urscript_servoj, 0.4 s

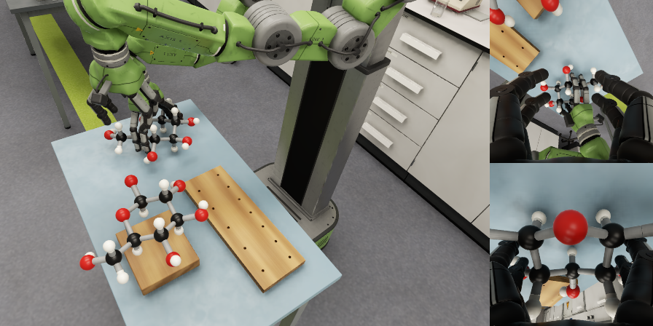R joints -2 17 -2 96 89 -158 -123, 479 -108 47, -12 31 -94, -93 -36 0, 126, tips 18 -73 145, 18 72 146, -18 72 146, -18 -72 146. L joints -18 31 55 25 126 149 -87, 594 -1 232, -6 -10 -99, 68 -73 3, 60, tips 18 38 147, 18 -38 147, -18 -38 146, -18 38 147. Torso joints 735. Base. Camera 781 573 716, -47 -50 -73, -78 62 8
servoj([-0.0266, 0.3051, -0.0399, 1.6759, 1.5554, -2.7566, -2.1443]) # right
rq_move(0) # right
set_thumb([0.018, -0.073, 0.145]) # right
set_index([0.018, 0.072, 0.146]) # right
set_middle([-0.018, 0.072, 0.146]) # right
set_ring([-0.018, -0.072, 0.146]) # right
servoj([-0.3195, 0.5471, 0.9659, 0.4367, 2.2029, 2.5946, -1.5124]) # left
rq_move(133) # left
set_thumb([0.018, 0.038, 0.147]) # left
set_index([0.018, -0.038, 0.147]) # left
set_middle([-0.018, -0.038, 0.146]) # left
set_ring([-0.018, 0.038, 0.147]) # left
set_torso([0.735])
set_base([0.000, 0.000, 0.0000])

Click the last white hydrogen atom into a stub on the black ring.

servoj([-0.0095, 0.0955, 0.4538, 1.4215, 1.6780, -2.8849, -2.0303]) # right
set_thumb([0.019, -0.071, 0.146]) # right
set_middle([-0.018, 0.071, 0.146]) # right
set_ring([-0.018, -0.071, 0.147]) # right
servoj([-0.2968, 0.5481, 1.0166, 0.3869, 2.1696, 2.6286, -1.5658]) # left
rq_move(132) # left
set_thumb([0.018, 0.039, 0.146]) # left
set_ring([-0.018, 0.038, 0.146]) # left
